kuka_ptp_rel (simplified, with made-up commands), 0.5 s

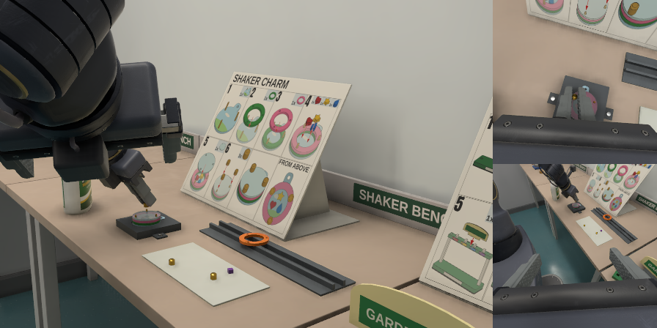R joints 3 -12 -7 143 51 52 54, 279 -92 266, 25 82 -51, 96 -25 8, 110. L joints 67 36 39 117 52 -27 95, 454 453 55, 54 23 -81, 39 -92 0, 9. Torso joints 456. Camera 200 -570 370, 40 89 -23, 91 -41 1

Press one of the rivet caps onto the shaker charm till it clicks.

L: PTP_REL {A1 0.06, A2 0.44, A3 -0.04, A4 -0.18, A5 -0.44, A6 -0.13, A7 0.13}
L: GRIP(0.0)
